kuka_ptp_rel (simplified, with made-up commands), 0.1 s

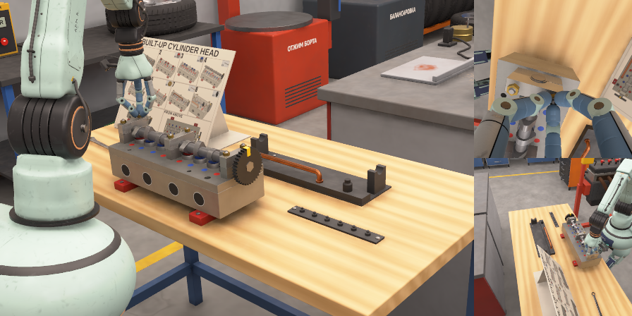R joints -21 11 113 -4 48 50, 385 149 167, 0 0 -100, 89 -45 0, 6, tips 0 -11 146, 10 5 146, -10 6 146. Torso joints 244. Base. Camera -793 -885 655, 78 50 -38, 51 -86 -6

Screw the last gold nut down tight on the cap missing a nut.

PTP_REL {A1 0.06, A2 0.12, A3 -0.18, A4 0.13, A5 0.20, A6 12.92}
GRIP(0.0)
